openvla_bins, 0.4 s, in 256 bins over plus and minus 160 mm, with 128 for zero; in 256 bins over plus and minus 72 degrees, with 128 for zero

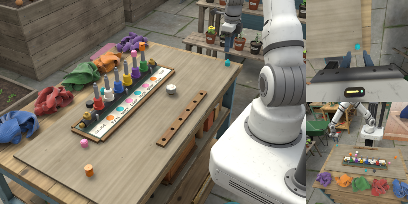R 336 -244 1366, 4 79 61, 52 -53 66, 37. Base. Camera 752, -4 -80 -61

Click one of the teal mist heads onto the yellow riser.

132 148 144 128 128 128 85 128 128 128
